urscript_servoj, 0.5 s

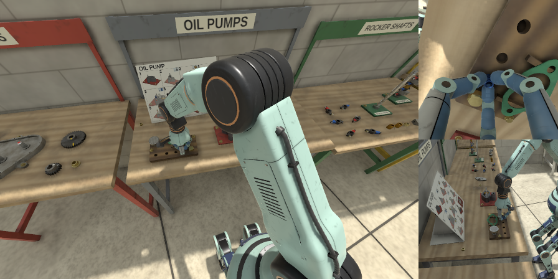R joints -24 31 95 -5 46 31, 468 211 34, 0 0 -100, 100 -7 0, 8, tips 0 -11 146, 11 6 146, -11 6 146. Torso joints 243. Base. Camera 47 191 633, 59 -16 -79, -25 -97 0
servoj([-0.4112, 0.5432, 1.6509, -0.0927, 0.7961, 0.5436])
rq_move(240)
set_thumb([0.000, -0.011, 0.146])
set_index([0.011, 0.006, 0.146])
set_middle([-0.011, 0.006, 0.146])
set_torso([0.243])
set_base([0.000, 0.000, 0.0000])

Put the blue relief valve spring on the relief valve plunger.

servoj([-0.4090, 0.5117, 1.6441, -0.0888, 0.8341, 0.5361])
rq_move(255)
set_thumb([0.000, -0.003, 0.142])
set_index([0.001, 0.000, 0.141])
set_middle([-0.001, 0.001, 0.140])
